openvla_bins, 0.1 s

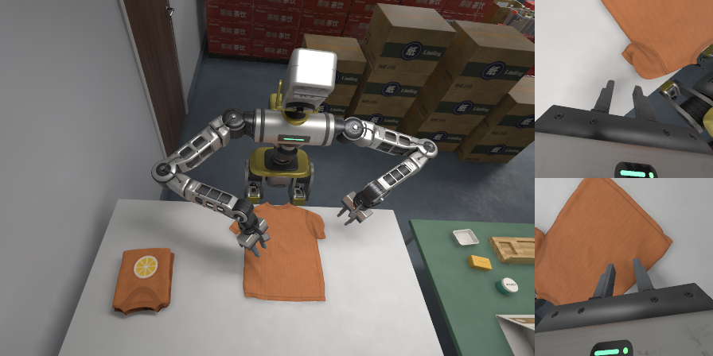R -26 265 1011, 26 77 59, -56 62 -55, 32. L 315 167 1131, -30 58 76, -58 -75 34, 34. Base. Camera 1892, 10 -61 -78

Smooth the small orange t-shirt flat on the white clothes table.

140 132 124 127 135 137 76 127 125 128 133 124 118 85 128 128 128
